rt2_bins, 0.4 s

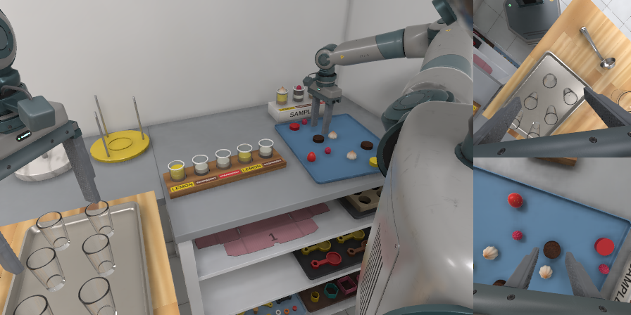R 300 -762 65, 0 0 -100, 72 -69 0, 54. L 551 112 315, 0 0 -100, 0 100 0, 128. Base. Camera 182 308 637, 33 -76 -56, -93 -37 -4

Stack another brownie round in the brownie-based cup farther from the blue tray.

0 127 128 118 128 128 128 147 128 128 128 128 128 128 0 128 128 128
